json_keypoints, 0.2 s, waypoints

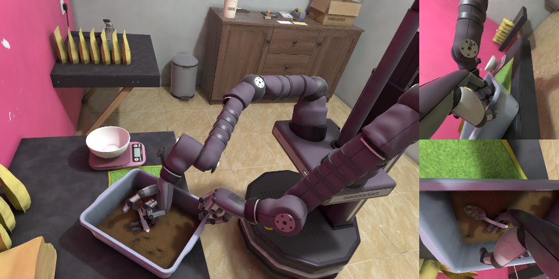R 852 198 70, 92 30 -25, -33 24 -91, 52, tips 16 28 138, 21 93 141, 5 97 141, -9 30 61, -21 31 56. L 637 254 81, 54 -13 -83, -45 79 -41, 0, tips 15 -33 139, 24 -49 140, 6 -47 140, -9 -37 58, -23 -35 52. Camera 824 691 735, -27 -74 -61, -96 25 13
{"right": {"points": [742.1, 162.4, 100.3, 864.3, 189.6, 102.5, 840.6, 206.8, 37.0], "thumb": [16.2, 28.3, 137.5], "index": [21.1, 92.7, 140.5], "middle": [5.0, 97.4, 140.8], "ring": [-8.8, 29.6, 61.1], "little": [-21.4, 30.6, 56.5]}, "left": {"points": [572.0, 269.8, 180.5, 632.4, 262.1, 76.6, 641.3, 246.2, 84.9], "thumb": [14.8, -33.1, 138.9], "index": [23.7, -49.2, 140.2], "middle": [5.9, -46.7, 140.4], "ring": [-9.1, -36.7, 57.7], "little": [-23.3, -35.2, 52.3]}}

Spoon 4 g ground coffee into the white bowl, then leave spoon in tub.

{"right": {"points": [741.8, 161.5, 95.4, 864.7, 188.4, 99.6, 839.7, 205.7, 29.8], "thumb": [16.1, 28.4, 137.5], "index": [21.1, 93.2, 140.2], "middle": [3.4, 106.4, 139.8], "ring": [-8.8, 30.0, 61.6], "little": [-21.3, 30.5, 56.4]}, "left": {"points": [572.1, 269.6, 181.4, 632.2, 262.0, 77.3, 641.1, 246.0, 85.5], "thumb": [11.3, -48.2, 133.9], "index": [21.2, -38.7, 134.9], "middle": [5.5, -42.9, 138.6], "ring": [-9.1, -36.8, 57.7], "little": [-23.4, -35.2, 52.2]}}
